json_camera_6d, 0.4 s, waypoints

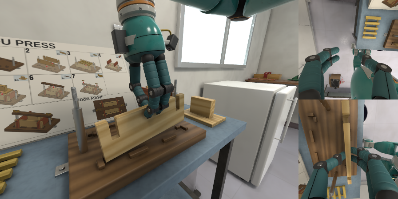R 0 15 227, 13 95 27, 59 15 -80, 5, tips 0 -12 144, 12 10 146, -12 10 146. L -357 -88 -38, 0 97 26, 81 -15 57, 44, tips 0 31 146, 12 -30 147, -12 -30 147. Base. Head -36 15. Camera 180, 0 -97 -26
{"right": {"position": [0.000, 0.015, 0.227], "rotation": [0.801, -0.261, 0.539, 0.585, 0.151, -0.797], "gripper": 0.005, "thumb": [0.000, -0.012, 0.144], "index": [0.012, 0.010, 0.146], "middle": [-0.012, 0.010, 0.146]}, "left": {"position": [-0.357, -0.088, -0.038], "rotation": [-0.589, -0.208, 0.781, 0.808, -0.153, 0.569], "gripper": 0.044, "thumb": [0.000, 0.031, 0.146], "index": [0.012, -0.030, 0.147], "middle": [-0.012, -0.030, 0.147]}, "base": [0.000, 0.000, 0.000], "head": [-0.629, 0.261]}

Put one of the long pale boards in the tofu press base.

{"right": {"position": [0.001, 0.021, 0.233], "rotation": [0.802, -0.229, 0.552, 0.589, 0.144, -0.795], "gripper": 0.000, "thumb": [0.000, 0.025, 0.117], "index": [0.012, -0.022, 0.126], "middle": [-0.012, -0.023, 0.125]}, "left": {"position": [-0.357, -0.088, -0.038], "rotation": [-0.589, -0.208, 0.781, 0.808, -0.153, 0.569], "gripper": 0.044, "thumb": [0.000, 0.032, 0.146], "index": [0.012, -0.030, 0.147], "middle": [-0.012, -0.030, 0.147]}, "base": [0.000, 0.000, 0.000], "head": [-0.629, 0.261]}
